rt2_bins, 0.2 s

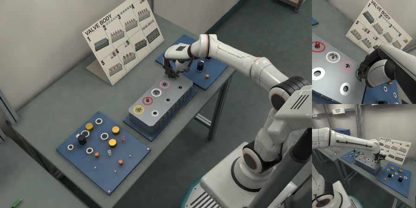R 598 -20 95, 3 -1 -100, 98 19 3, 4, tips 22 54 177, 34 79 178, 9 79 177, -14 60 81, -31 59 74. Base. Camera -111 679 1224, 45 -38 -81, -64 -77 0

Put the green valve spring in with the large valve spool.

0 128 128 128 128 128 128 238 128 126 128 128 130 128 128 130 128 128 128 128 128 128 128 128 128 128
